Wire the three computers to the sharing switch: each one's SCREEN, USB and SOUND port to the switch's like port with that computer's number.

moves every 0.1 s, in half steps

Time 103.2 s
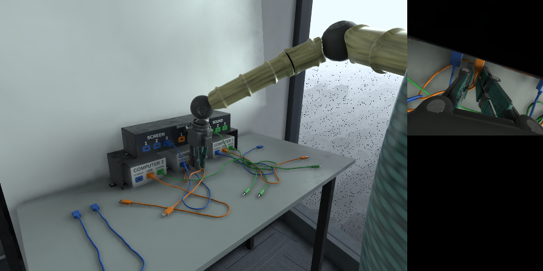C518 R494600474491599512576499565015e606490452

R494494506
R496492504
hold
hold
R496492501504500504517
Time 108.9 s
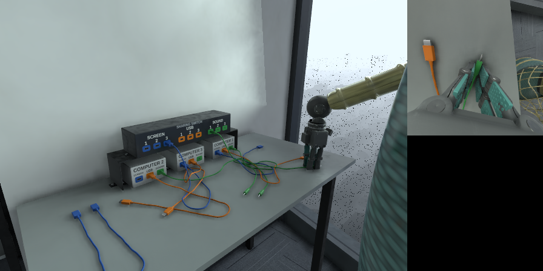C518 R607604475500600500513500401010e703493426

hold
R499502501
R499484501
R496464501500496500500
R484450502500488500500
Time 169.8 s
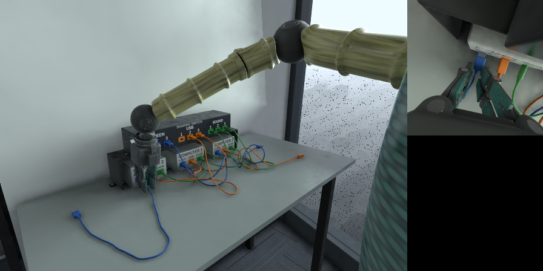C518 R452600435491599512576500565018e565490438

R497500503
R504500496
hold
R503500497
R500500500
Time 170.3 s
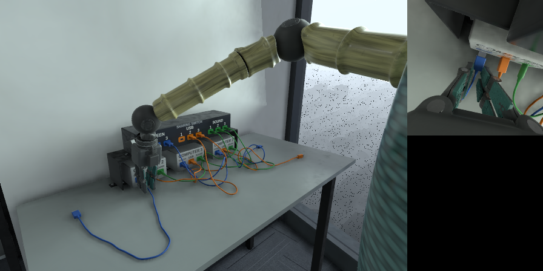C518 R452600434489599513576500566018e565489439

R497502503e504510504
R493500507
R490500510
R490498510
hold
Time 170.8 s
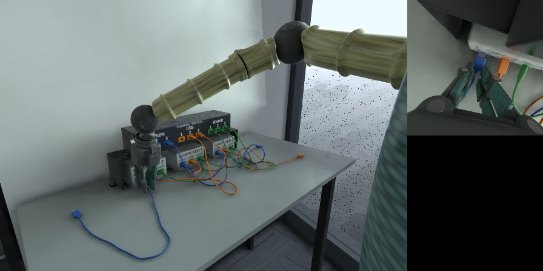C518 R452601435490599512576500565018e565491439

hold
hold
hold
R499500501
R504500496
R504496496
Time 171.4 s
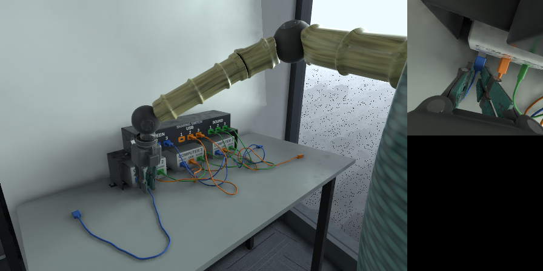C518 R452601434489599513576500566018e565490439

R503490497
R500492500
R496498501
R493500507
R490500510
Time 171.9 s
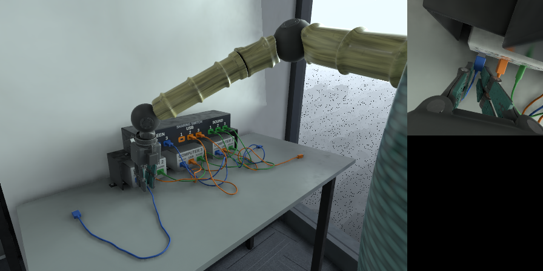C518 R451599435490599512575500566018e565489439

R492500509
hold
hold
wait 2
R494492509
R492486511
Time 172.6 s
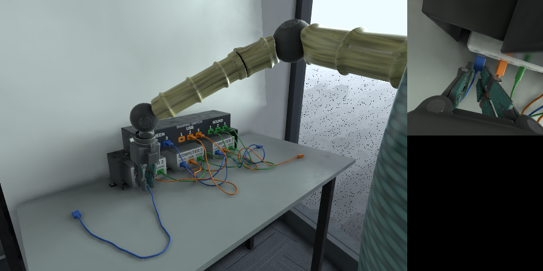C518 R451599436491599511575500566018e565490438

R486486517e501504501
R482490522
R486496517
R486498517
R492498511
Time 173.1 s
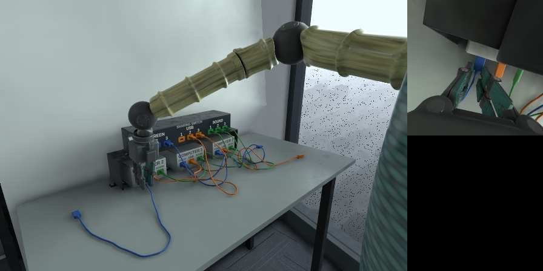C518 R450598437491599511576500565018e564491438

R496498507
R497496506
R497496506
hold
hold
R497496503503500503514
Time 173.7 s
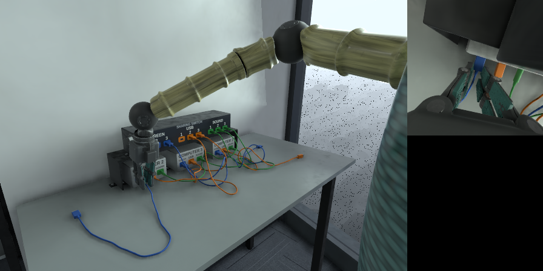C518 R450599437490599511576500565018e564491438

R500494500
R506480494
R510466487
R501460479500500500500e507480498
R488466472499500499500
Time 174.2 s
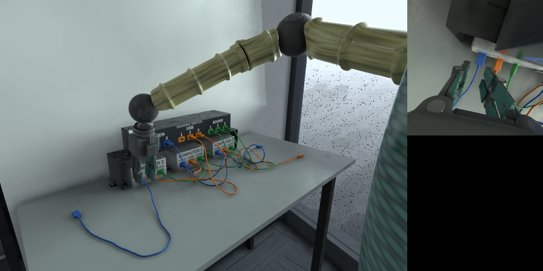C518 R451591433490599512576500565032e566486438

R477480469497500497500
R467490468497500497500
R454498458496502496500e453514477
R438500449493502496500e439522468
R424502438493502496500e424528457
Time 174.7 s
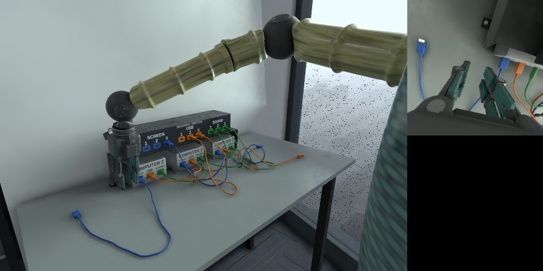C518 R438589422493599508577500564032e555487432

R415500429494502494500e416530446
R415502426493504493500e414532439
R417508428491504494500e417538436
R425522436493502496500e425544439
R438530446494502497500e440548447
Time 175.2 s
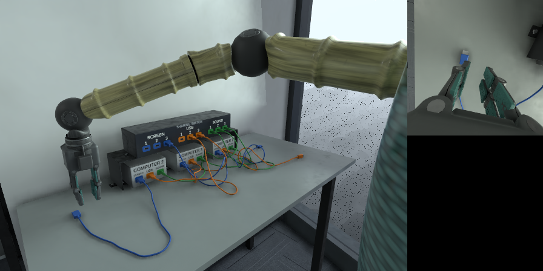C518 R415592403499600501578500562032e532498416

R457532464
R476528479500500500500
R489514492500500500500
hold
hold
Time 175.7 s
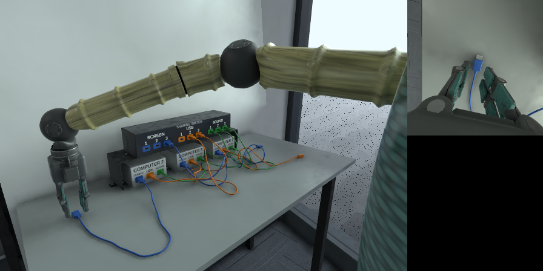C518 R410597399500600500578500562032e525504409

hold
hold
hold
R504516499500494500500
R507532498500490500500
R504536499500492500500
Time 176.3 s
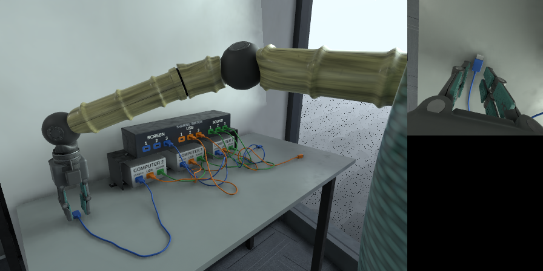C518 R411601399500600500576500565032e525506410

R500528500
R501514499
R501506499
hold
hold
hold
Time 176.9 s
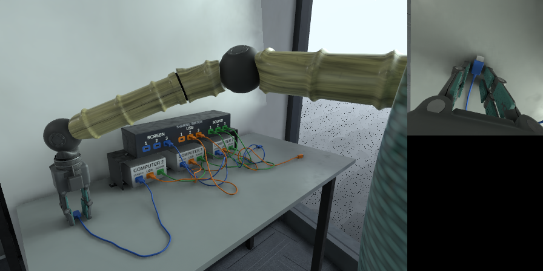C518 R411604399500600500575500566032e525507409

R501506499500500500468
hold
hold
hold
hold
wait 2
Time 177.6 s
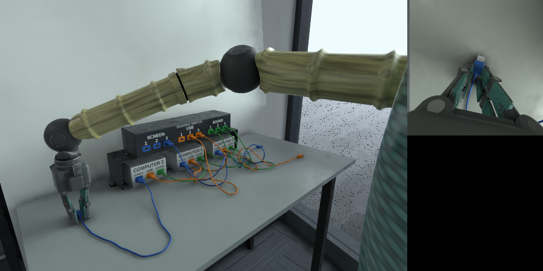C518 R411604399500600500575500566018e525507409

hold
R499494499e504502504
R500474497e507492507
R511450508
R531438522
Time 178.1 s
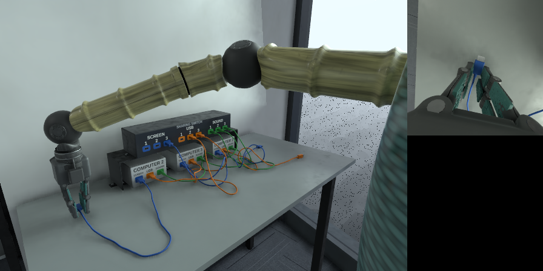C518 R413597400500600500575500566018e526504411

R553434540e557444550
R573438557e575448564
R586442566e586446566
R590444568e590448562
R592446569e594452558
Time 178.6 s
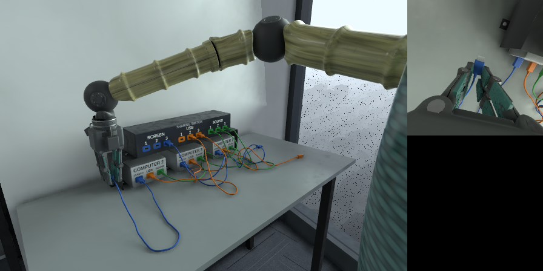C518 R434581416499600500575501566018e547489427

R594448569500502497500e594456552
R593448571e597458547
R593448571e598462542
R589452566e593470537
R580456561500502500500e584470528
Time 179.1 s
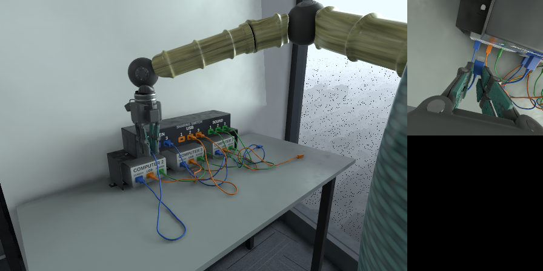C518 R459567434500600500576500565018e573478439

R564468548e568480522
R549482536
R533506526500500497500
R520534519
R509544520e503524508
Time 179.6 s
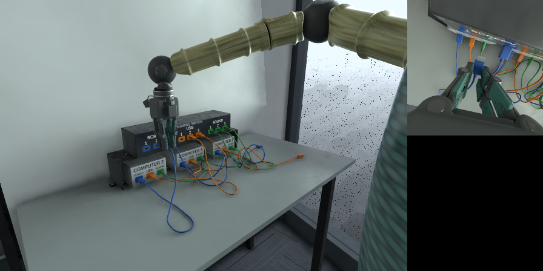C518 R470568443500600500576500565018e585476443

R496534524e496528507
R490518521
hold
R497502500
hold
